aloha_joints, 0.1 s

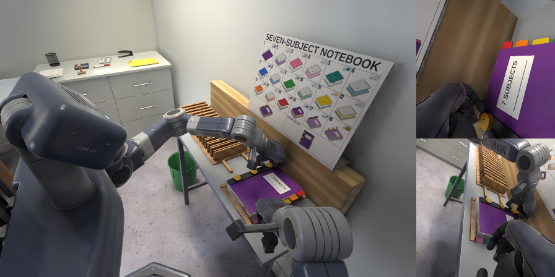R joints 53 84 -43 113 104 -98 0, 369 -148 115, 0 0 -100, 46 89 0, 19, tips 17 24 106, 17 70 108, 6 44 74, -10 41 66, -21 39 60. L joints 24 91 -74 85 58 -79 19, 597 72 45, 20 28 -94, -83 56 -1, 18, tips 16 -23 107, 17 -70 108, 7 -43 74, -10 -40 66, -22 -39 59. Torso joints 340. Base. Camera 133 -320 594, 37 71 -60, 88 -47 -1
[0.427, 1.590, -1.288, 1.490, 1.008, -1.377, 0.331, 0.19, 0.016, -0.023, 0.107, 0.017, -0.070, 0.108, 0.007, -0.043, 0.074, -0.010, -0.040, 0.066, -0.022, -0.039, 0.059, 0.928, 1.466, -0.757, 1.972, 1.822, -1.710, 0.006, 0.19, 0.017, 0.024, 0.106, 0.017, 0.070, 0.108, 0.006, 0.044, 0.074, -0.010, 0.041, 0.066, -0.021, 0.039, 0.060, 0.340, 0.000, 0.000, 0.000]

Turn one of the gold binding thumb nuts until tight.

[0.427, 1.591, -1.287, 1.487, 1.012, -1.378, 0.324, 0.18, 0.017, -0.025, 0.107, 0.017, -0.068, 0.108, 0.007, -0.043, 0.074, -0.010, -0.040, 0.065, -0.021, -0.040, 0.060, 0.928, 1.466, -0.757, 1.972, 1.821, -1.710, 0.006, 0.19, 0.017, 0.024, 0.106, 0.017, 0.071, 0.108, 0.006, 0.044, 0.074, -0.010, 0.041, 0.066, -0.021, 0.039, 0.060, 0.340, 0.000, 0.000, 0.000]
